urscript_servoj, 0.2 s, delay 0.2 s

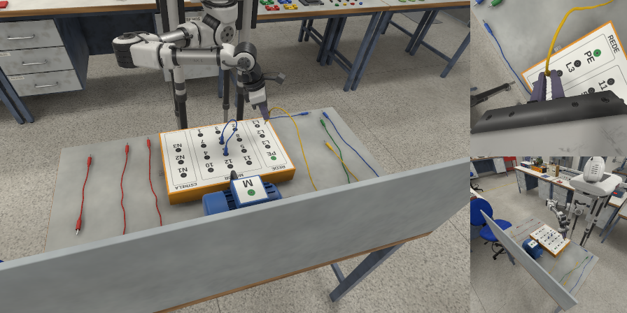R joints 69 93 -79 136 101 -73 -5, 596 75 141, 12 37 -92, 95 -30 0, 11. Torso joints 604. Base. Camera 1272 -268 746, -63 23 -74, 29 96 5
servoj([1.2101, 1.6151, -1.3874, 2.3726, 1.7699, -1.2679, -0.0930])
rq_move(230)
set_torso([0.604])
set_base([0.000, 0.000, 0.0000])

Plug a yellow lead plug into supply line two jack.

servoj([1.3387, 1.4326, -1.4548, 2.3023, 1.7889, -1.2111, -0.4726])
rq_move(255)
set_base([0.000, 0.000, 0.0001])
